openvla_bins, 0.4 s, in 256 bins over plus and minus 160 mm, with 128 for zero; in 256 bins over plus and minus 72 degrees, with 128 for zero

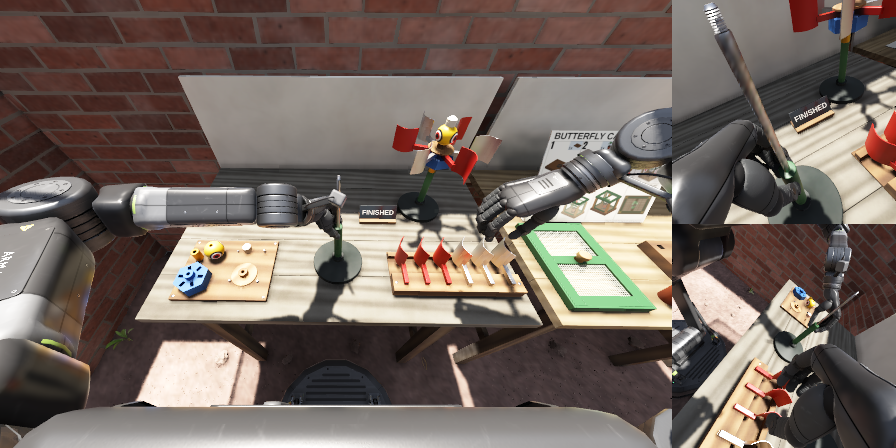R 336 21 453, 0 65 76, -100 -1 1, 34, tips 15 22 124, 21 72 125, 4 71 125, -12 72 122, -28 74 109. L 2 15 580, 38 64 66, -14 75 -65, 14, tips 17 -30 125, 20 -61 125, 3 -58 125, -12 -54 122, -28 -56 109. Base. Head 0 50. Camera 614, 0 -64 -77

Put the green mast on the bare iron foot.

129 128 129 128 128 128 91 128 128 128 128 128 128 128 128 128 128 128 128 128 128 128 130 126 129 128 157 161 1 127 127 127 128 128 128 128 128 128 128 128 128 128 128 128 128 128 128 128 128
